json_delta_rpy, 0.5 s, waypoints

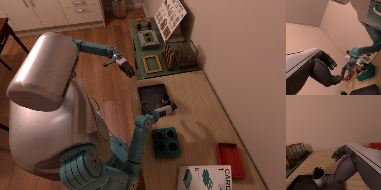R 521 -20 120, 47 67 -57, 86 -48 14, 62, tips 15 8 124, 21 85 125, 4 86 125. L 392 204 203, 21 -79 -58, -15 56 -82, 30, tips 15 -25 124, 21 -69 126, 4 -69 125. Base. Camera 220 -385 917, 21 50 -84, 91 -42 -2

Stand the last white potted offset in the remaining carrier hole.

{"right": {"position": {"x": 38.7, "y": 59.3, "z": -37.1}, "rotation": {"roll": -0.1, "pitch": 0.0, "yaw": 0.1}, "thumb": {"thumb_x": 0.0, "thumb_y": -0.4, "thumb_z": -0.1}, "index": {"index_x": -0.8, "index_y": 0.0, "index_z": 0.0}, "middle": {"middle_x": 0.0, "middle_y": 0.1, "middle_z": 0.0}}, "left": {"position": {"x": -0.2, "y": 0.2, "z": -0.1}, "thumb": {"thumb_x": 0.1, "thumb_y": 0.3, "thumb_z": 0.1}, "index": {"index_x": 0.0, "index_y": -0.1, "index_z": 0.0}, "middle": {"middle_x": 0.0, "middle_y": -0.1, "middle_z": 0.0}}, "base": {"forward": -0.1, "left": 0.1, "turn_left": 0.0}}
